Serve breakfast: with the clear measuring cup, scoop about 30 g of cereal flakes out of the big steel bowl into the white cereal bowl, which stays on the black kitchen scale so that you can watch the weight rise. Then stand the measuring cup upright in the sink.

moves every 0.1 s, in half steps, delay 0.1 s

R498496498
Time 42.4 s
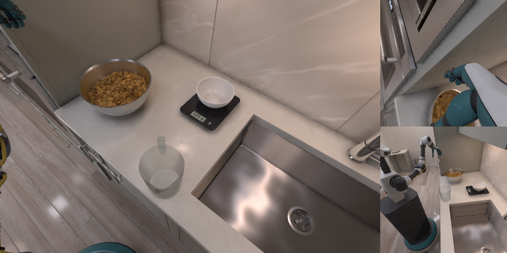C554 R384576365500600500487500599096t515488623i521606624m504606625r487607622l472604602e396591296

R506496502502498502500
R517494511506494506500
R534492523511488511500
R554488532515482513500
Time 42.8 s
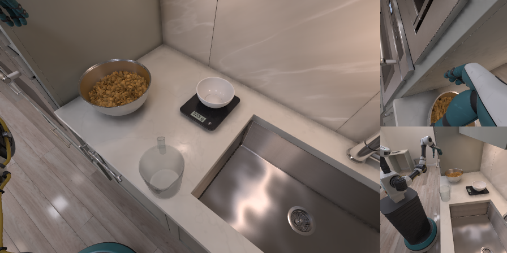C554 R387575367497600502484497599096t515488623i521606624m504606625r487607622l472604602e398592297

R573488536521478518500
R590488531525476518500
R599488520527474516500
R604490508525474514500
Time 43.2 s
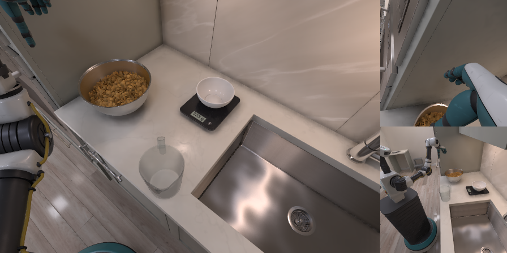C554 R403573375484597516470479593096t515488623i521606624m504606625r487607622l472604602e413597303

R603490490521476510500
R600488476518476505500
R595480461516476503500
R592474451512476501500
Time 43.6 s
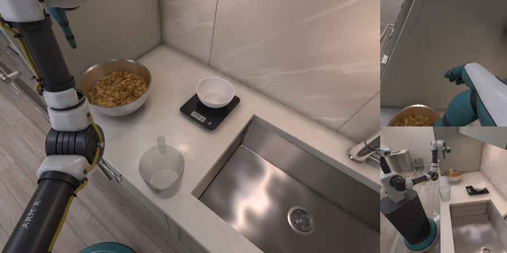C554 R425571373474593527455463582096t515488623i521606624m504606625r487607622l472604602e438605306

R589468443510478499500
R589464437508480497500
R586466430504482496500
R584472424502484494500
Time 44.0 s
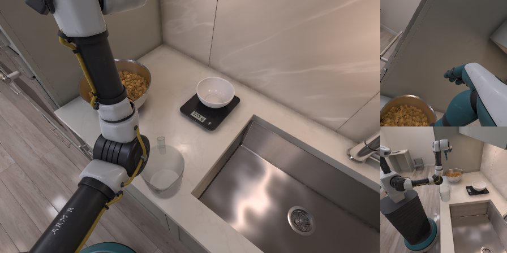C554 R445565361471591530442459570096t515488623i521606624m504606625r487607622l472604602e464605302

R578484420501488492500
R575498413497488488500
R563520415493490483500
R550544418490492477500
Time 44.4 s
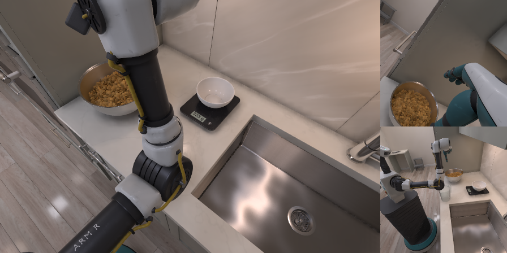C554 R462564343476593528433464564096t515488623i521606624m504606625r487607622l472604602e488602290

R531570434486492473500
R511592455484494469500
R494608475484494469500
R481614492486494473500
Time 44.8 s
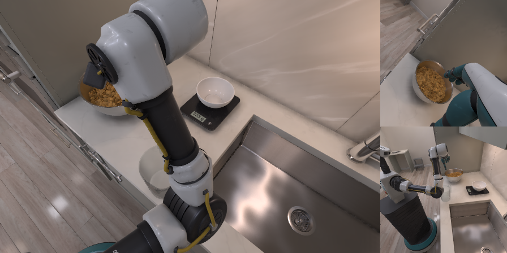C554 R468581331495598518424485563096t515488623i521606624m504606625r487607622l472604602e504605274

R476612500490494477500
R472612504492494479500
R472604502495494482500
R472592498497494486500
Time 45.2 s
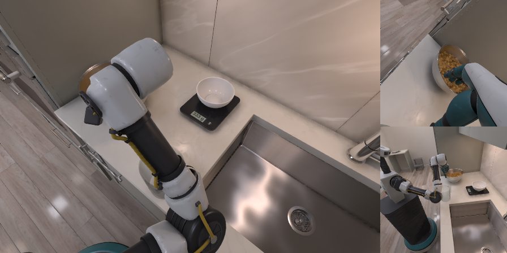C554 R464607331511599511420503560096t515488623i521606624m504606625r487607622l472604602e505615268

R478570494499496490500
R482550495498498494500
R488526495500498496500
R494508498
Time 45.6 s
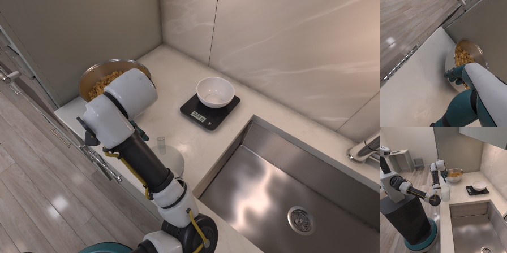C554 R460621330518598509419509558096t515488623i521606624m504606625r487607622l472604602e502625265

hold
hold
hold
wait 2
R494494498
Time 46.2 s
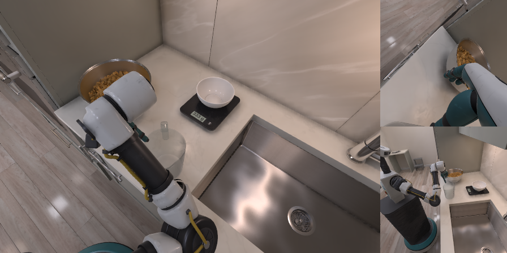C554 R460622330518598510419509558096t515488623i521606624m504606625r487607622l472604602e502626264

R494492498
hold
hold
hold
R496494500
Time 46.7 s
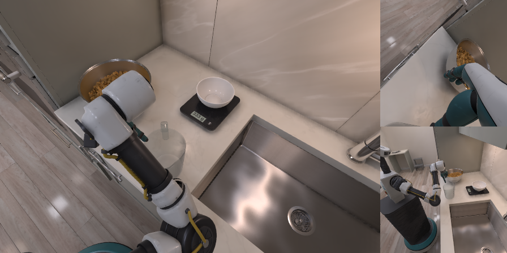C554 R460621330518598510419509558096t515488623i521606624m504606625r487607622l472604602e502626265

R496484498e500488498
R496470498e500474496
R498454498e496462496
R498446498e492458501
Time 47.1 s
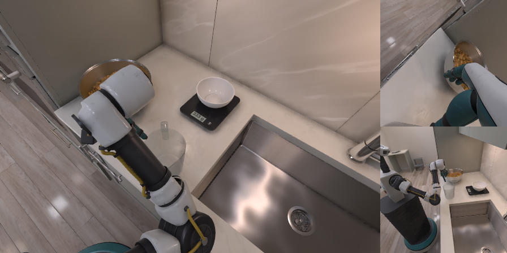C554 R460617330518598510419509558096t515488623i521606624m504606625r487607622l472604602e501624265

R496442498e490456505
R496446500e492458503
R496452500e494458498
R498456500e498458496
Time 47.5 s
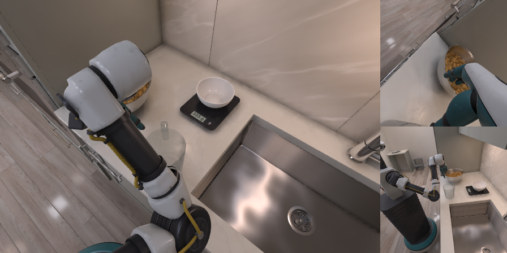C554 R460606330518598510419509558096t515488623i521606624m504606625r487607622l472604602e498616267

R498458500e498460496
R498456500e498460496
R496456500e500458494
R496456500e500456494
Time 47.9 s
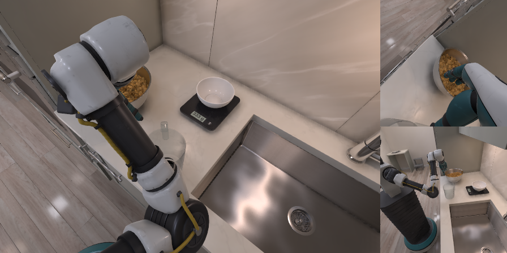C554 R460597330518598510419509558096t515488623i521606624m504606625r487607622l472604602e496608268

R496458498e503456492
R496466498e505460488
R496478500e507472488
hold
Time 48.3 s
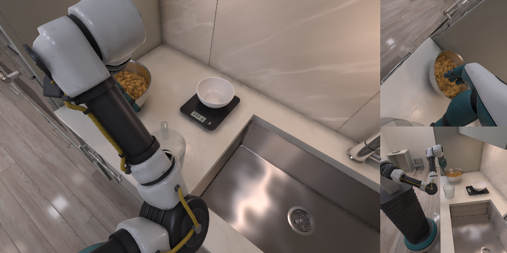C554 R460589330518598510419509558096t515488623i521606624m504606625r487607622l472604602e495599267

hold
hold
hold
hold
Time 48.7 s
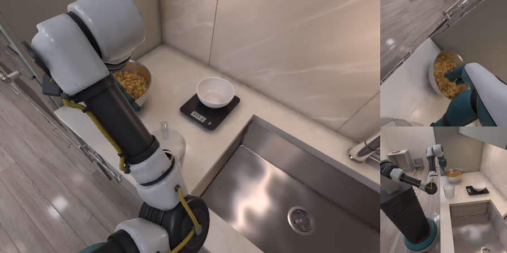C554 R460589330518598510419509558096t515488623i521606624m504606625r487607622l472604602e495598266

R499504492498494498500t500509501i500491501m500491500r500491500l500493504
R501516484494486496500t500512501i500488501m500488500r500488500l500491505
R508528473491478491500t500513501i500486501m500488500r500488500l501491504
R515538461489472491500t500512500i500489500m500488500r500488500l501490504
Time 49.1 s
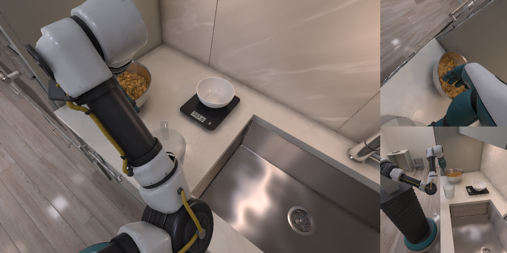C554 R460592328520598509415512552083t515498624i521595625m504597625r488597622l472597606e496598265

R520548451487466491500t500512500i500489500m500488500r500488500l500492503
R522552444485462489500t500512500i500490500m500488500r500488500l500490502
R523552440481460491500t500501500i500499500m500497500r500494500l500494500
R521550439479462492500t500511500i500496500m500498500r500495500l500494500
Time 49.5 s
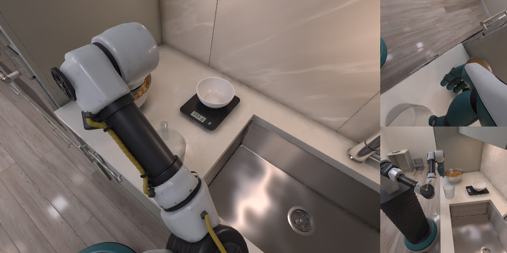C554 R466603317526596504407524527056t515511624i521582626m504583625r488583622l473585610e507591253

R518546445482464495500t500503500i500495500m500495500r500496500l500498500
R513538457488470497500i500495500m500495500l500496500
R508530473492476499500t500500499i500499500m500498500
R503520488498484502500t501516497i500493499m500497499
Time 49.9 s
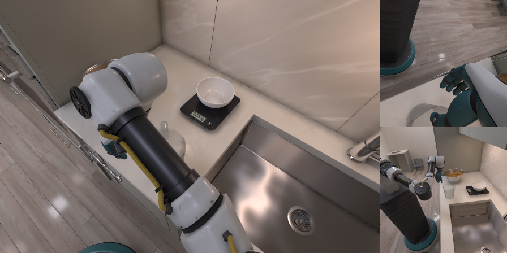C554 R470613306529596500404529500048t515515624i521578626m504579625r488578622l473580609e516579243

R498510498500492502500t500501500i500499500m500499500
Rt500508499i500494499m500496499
Rt499492501i500503500m500500501
Ri500502500
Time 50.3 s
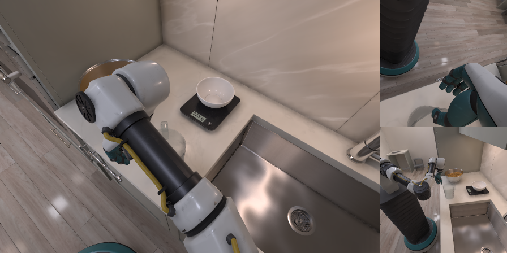C554 R470615305528596501404528494038t515522624i521574625m504576625r488578622l473579609e517577241

hold
hold
R498498502
R498498504m500500499
hold
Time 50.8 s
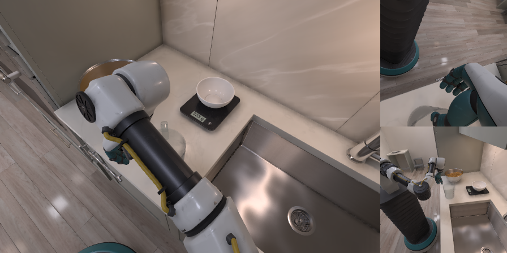C554 R470616305528596501404528495046t515516624i521577625m504577626r488578622l473579609e517577241

R496498502
hold
hold
R495496510506498500500
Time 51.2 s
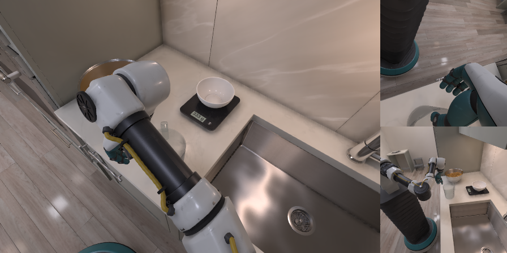C554 R470616305528596501404528495046t515516624i521577625m504577625r488578622l473579609e516579242

R496496522512498501500
R499496536520496502500
R502500548526494504500
R504508546528492502500
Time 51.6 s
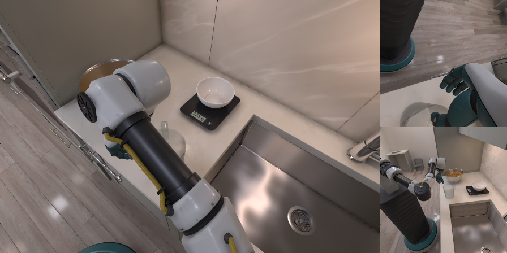C554 R470616310527596510404528495046t515516624i521577625m504577625r488578622l473579609e516579242

R503520536524492500500
R500532522514494499500
R497542510506498498500
R496548504
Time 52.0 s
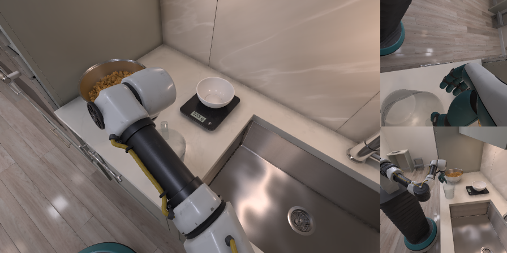C554 R472620318525593526404527495046t515516624i521577625m504577625r488578622l473579609e516581240

R496548502502500500500
R496544500
R496536500
R496526500
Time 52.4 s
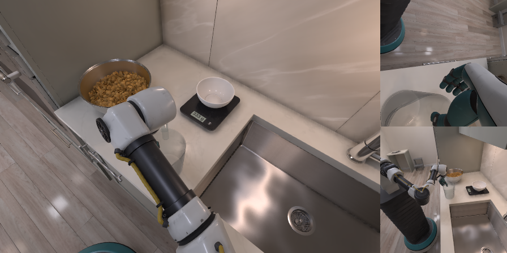C554 R472631319525593527404527495046t515516624i521577625m504577625r488578622l473579609e513590238

R498516500
R498508500
hold
hold
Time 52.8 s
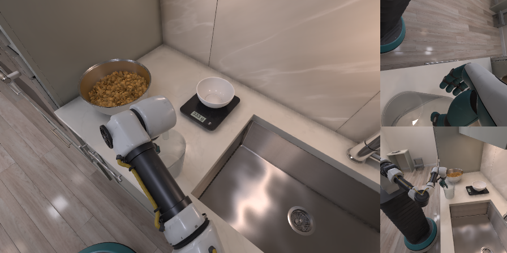C554 R472635318525593527404528495046t515516624i521577625m504577625r488578622l473579609e511595237

hold
Rt500505500i500495500m500496500r500495500l500495500
hold
Ri500495500m500496500r500495500l500495500
Rt500504500i500495500m500496500r500495500l500495500
Ri500495500m500496500r500495500l500495500
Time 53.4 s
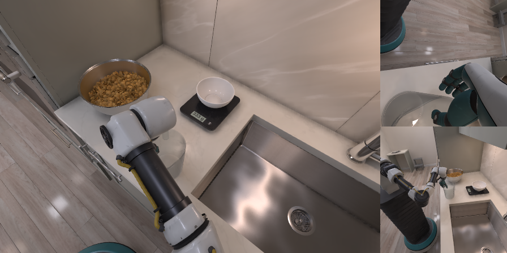C554 R472635318525593527404528495037t515520624i521572625m504574625r488573622l472575609e511595237

Rt500503500i500495500m500496500r500495500l500495500
Rt500504500i500495500m500496500r500495500l500495500
Ri500495500m500496500r500495500l500495500
Rt500504500i500495500m500496500r500495500l500495500
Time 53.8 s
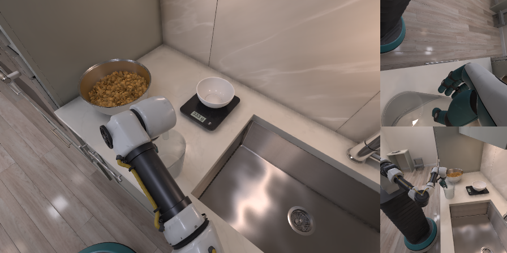C554 R472635318525593527404528495029t515524624i521566625m504569625r488567622l472568609e511595237

Rt500504500i500495500m500496500r500495500l500495500
Rt500504500i500495500m500496500r500495500l500495500
Rt500504500i500495500m500496500r500495500l500495500
Rt500504500i500495500m500496500r500494500l500495500
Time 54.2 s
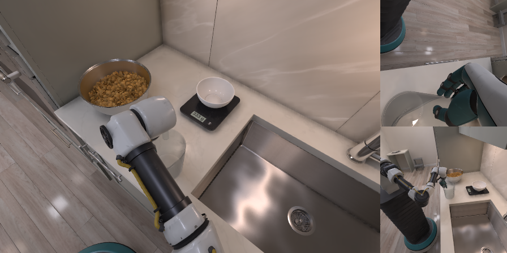C554 R472635318525593527404528495018t515529624i521560625m504564625r488561622l472562609e511595237

Rt500504500i500495500m500496500r500494500l500495500
Rt500504500i500494500m500496500r500494500l500494500
Rt500505500i500500499m500496500r500495500
Rt500505500i500501499m500496500
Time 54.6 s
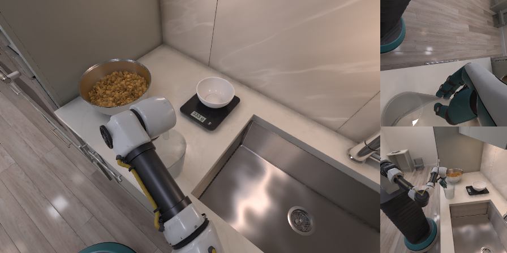C554 R472635318525593527404528495009t515533624i521555626m504559625r488554622l472556609e511595237

Rt500505500m500496500
Rt500505500m500496500
Rt499500500i500501500m500496500
Rt500505499i500499500m500500499
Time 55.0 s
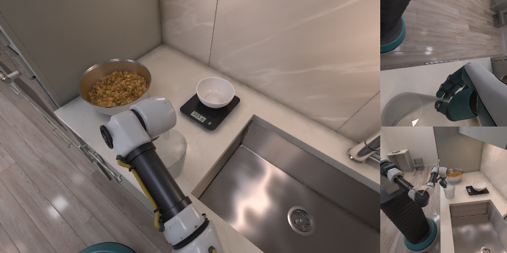C554 R472635318525593527404528495002t515538625i521556625m504554625r488551622l472553609e511595237

Rt502519492i499491497m500497498
R496496502t504533484i499484493m500494496
R496492502t505535479i499480490m501490494
R498486500t505533481
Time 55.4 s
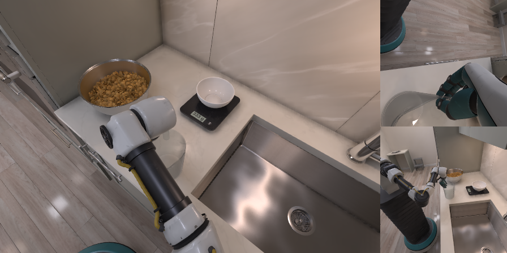C554 R472635318525593527404527495000t515542623i521555625m504554625r488551622l472553609e511595237

R498480500t505533481i499479490m501489495r500499500l501499500
R498482500m500489495
R496484500
R496488500
